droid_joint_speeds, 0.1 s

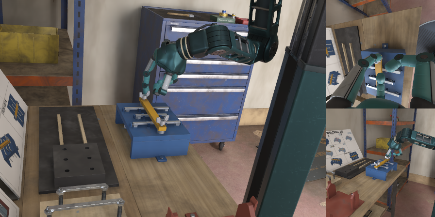R joints -55 -24 130 -57 -74 -117, 329 102 103, 42 -6 -91, -90 13 -42, 13, tips 0 -6 155, 17 10 112, -17 10 113. Torso joints 737. Base. Camera 213 987 442, 7 -91 -40, -98 -14 13

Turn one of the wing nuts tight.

[-0.29, 0.14, -0.09, -0.10, -0.27, 0.10, 0.93, 0.000, 0.010, -0.009, 0.000, 0.000, 0.000, 0.000, 0.000, 0.000, 0.000, 0.000, 0.000, 0.00]
